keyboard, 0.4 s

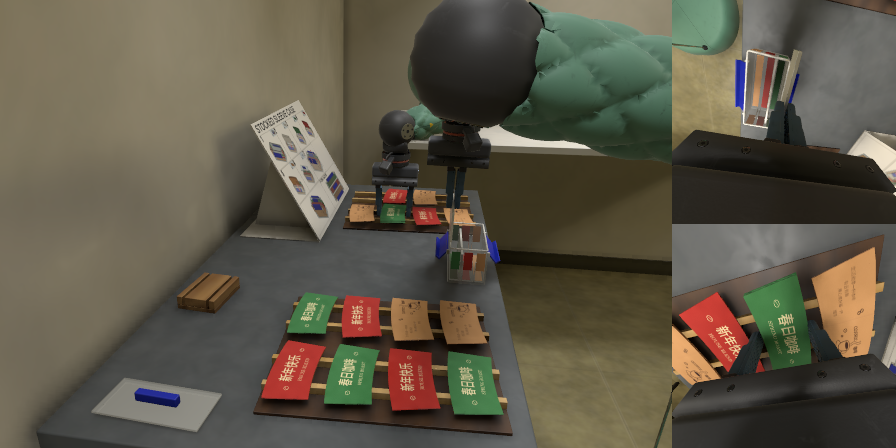R 145 435 1264, 0 100 0, -99 0 16, 62. L 225 314 969, -2 100 1, -98 -2 20, 3. Base. Camera 1221, 0 35 94, 100 0 0

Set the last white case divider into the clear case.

R> x12 L> d38 f11 w8 l1 x3
